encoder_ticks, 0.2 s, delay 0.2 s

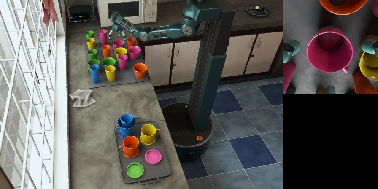R joints 36 60 55 -38 -99 -118, 513 -400 134, 0 0 -100, 34 94 0, 104, tips 0 -60 152, 52 30 152, -52 30 152. Torso joints 598. Base. Camera 717 1535 1375, -15 -71 -69, -98 19 1
2460,2727,2674,1610,923,707,104,0,-60,152,52,30,152,-52,30,152,598,0,0,2048

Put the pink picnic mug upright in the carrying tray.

2461,2720,2625,1613,959,741,104,0,-60,152,53,30,152,-52,30,152,598,0,0,2048
